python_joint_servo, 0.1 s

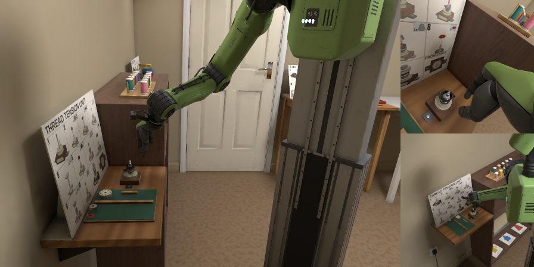R joints -17 38 104 -101 122, 287 -467 120, 8 -7 -99, -40 -92 3, 8, tips 15 30 124, 15 63 126, 6 43 74, -10 40 66. Torso joints 883. Base. Camera 848 272 516, -71 -61 -34, -66 75 4
arm.servo_j([-0.295, 0.655, 1.818, -1.761, 2.138])
arm.gripper.move(0.008)
arm.move_thumb(0.015, 0.030, 0.124)
arm.move_index(0.015, 0.063, 0.126)
arm.move_middle(0.006, 0.043, 0.074)
arm.move_ring(-0.010, 0.040, 0.066)
torso.move(0.883)
base.move(0.000, 0.000, 0.000)

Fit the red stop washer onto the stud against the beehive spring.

arm.servo_j([-0.284, 0.612, 1.840, -1.853, 2.270])
